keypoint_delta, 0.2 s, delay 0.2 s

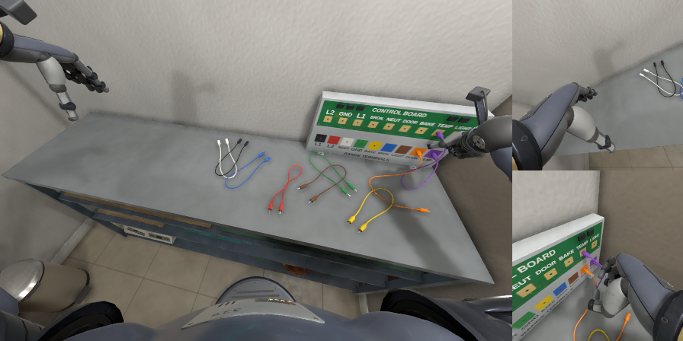R 580 386 405, -9 85 51, 98 0 18, 13, tips 17 27 106, 17 67 108, 6 43 74, -10 40 66, -22 39 59. L -382 208 368, 0 100 0, 3 0 -100, 96, tips 15 12 123, 21 -106 124, 4 -106 125, -13 -107 122, -28 -104 102. Base. Head -2 52. Camera 596, 0 79 62, 100 0 0

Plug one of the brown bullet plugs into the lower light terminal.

R465514492466498481459498500t500500500i500500500m499500499r500500500l500500500 L500500500 B500500500
